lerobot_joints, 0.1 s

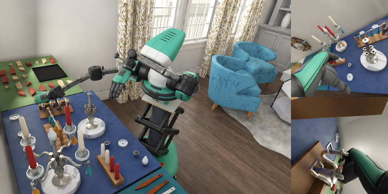R joints 86 53 -71 64 21 -83 24, 623 -588 75, -35 -66 -66, 88 -47 0, 19, tips 15 23 124, 15 70 125, 6 44 74, -10 40 66, -21 39 59. L joints 132 17 -81 97 83 -97 79, 481 -48 307, 0 0 -100, -100 0 0, 96, tips 15 12 123, 21 -106 124, 4 -106 125, -13 -107 122, -28 -104 102. Torso joints 163. Base. Camera 1237 570 891, -74 -43 -52, -55 83 9
{"right_j1.pos": 85.7, "right_j2.pos": 53.3, "right_j3.pos": -70.6, "right_j4.pos": 63.6, "right_j5.pos": 20.6, "right_j6.pos": -82.7, "right_j7.pos": 23.6, "right_grip.pos": 20, "right_thumb_x.pos": 14.7, "right_thumb_y.pos": 23.1, "right_thumb_z.pos": 124.2, "right_index_x.pos": 15.4, "right_index_y.pos": 70.1, "right_index_z.pos": 125.3, "right_middle_x.pos": 6.4, "right_middle_y.pos": 43.6, "right_middle_z.pos": 74.1, "right_ring_x.pos": -10.0, "right_ring_y.pos": 40.0, "right_ring_z.pos": 65.7, "right_little_x.pos": -21.5, "right_little_y.pos": 39.2, "right_little_z.pos": 59.4, "left_j1.pos": 132.3, "left_j2.pos": 17.3, "left_j3.pos": -81.1, "left_j4.pos": 97.0, "left_j5.pos": 83.2, "left_j6.pos": -97.3, "left_j7.pos": 78.7, "left_grip.pos": 100, "left_thumb_x.pos": 15.1, "left_thumb_y.pos": 12.0, "left_thumb_z.pos": 123.1, "left_index_x.pos": 21.1, "left_index_y.pos": -105.7, "left_index_z.pos": 124.2, "left_middle_x.pos": 4.0, "left_middle_y.pos": -106.3, "left_middle_z.pos": 125.3, "left_ring_x.pos": -12.5, "left_ring_y.pos": -106.9, "left_ring_z.pos": 121.6, "left_little_x.pos": -28.1, "left_little_y.pos": -104.4, "left_little_z.pos": 102.2, "t1.pos": 163.4, "forward.pos": 0.0, "left.pos": 0.0, "turn_left.pos": 0.0}

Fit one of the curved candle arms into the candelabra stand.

{"right_j1.pos": 84.4, "right_j2.pos": 54.4, "right_j3.pos": -70.6, "right_j4.pos": 63.9, "right_j5.pos": 20.3, "right_j6.pos": -81.2, "right_j7.pos": 24.6, "right_grip.pos": 19, "right_thumb_x.pos": 14.7, "right_thumb_y.pos": 22.9, "right_thumb_z.pos": 124.2, "right_index_x.pos": 14.6, "right_index_y.pos": 69.7, "right_index_z.pos": 125.6, "right_middle_x.pos": 6.0, "right_middle_y.pos": 43.7, "right_middle_z.pos": 73.3, "right_ring_x.pos": -10.0, "right_ring_y.pos": 40.0, "right_ring_z.pos": 65.8, "right_little_x.pos": -21.3, "right_little_y.pos": 39.2, "right_little_z.pos": 59.5, "left_j1.pos": 132.3, "left_j2.pos": 17.4, "left_j3.pos": -81.1, "left_j4.pos": 97.1, "left_j5.pos": 83.2, "left_j6.pos": -97.3, "left_j7.pos": 78.7, "left_grip.pos": 100, "left_thumb_x.pos": 15.1, "left_thumb_y.pos": 12.0, "left_thumb_z.pos": 123.1, "left_index_x.pos": 21.1, "left_index_y.pos": -105.7, "left_index_z.pos": 124.2, "left_middle_x.pos": 4.0, "left_middle_y.pos": -106.3, "left_middle_z.pos": 125.3, "left_ring_x.pos": -12.5, "left_ring_y.pos": -106.9, "left_ring_z.pos": 121.6, "left_little_x.pos": -28.1, "left_little_y.pos": -104.4, "left_little_z.pos": 102.2, "t1.pos": 163.4, "forward.pos": 0.0, "left.pos": 0.0, "turn_left.pos": 0.0}
